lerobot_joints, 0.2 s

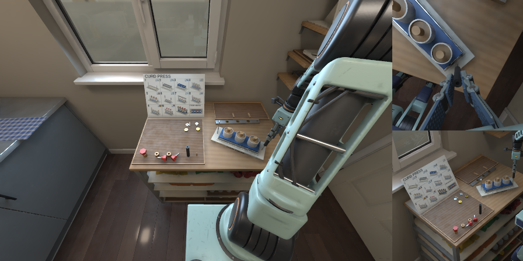R joints 25 24 -9 107 5 49 -73, 420 -250 1034, 0 0 -100, 59 -81 0, 17. Torso joints 428. Base. Camera -2 135 1561, 65 0 -76, 1 -100 0
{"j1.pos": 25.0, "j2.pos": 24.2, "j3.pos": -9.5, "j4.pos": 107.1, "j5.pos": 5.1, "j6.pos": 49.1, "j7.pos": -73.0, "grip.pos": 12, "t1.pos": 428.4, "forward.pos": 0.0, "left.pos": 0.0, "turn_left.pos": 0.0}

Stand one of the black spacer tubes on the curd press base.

{"j1.pos": 25.4, "j2.pos": 27.1, "j3.pos": -8.9, "j4.pos": 108.7, "j5.pos": 5.8, "j6.pos": 44.5, "j7.pos": -73.6, "grip.pos": 7, "t1.pos": 428.4, "forward.pos": -0.1, "left.pos": 0.0, "turn_left.pos": 0.0}
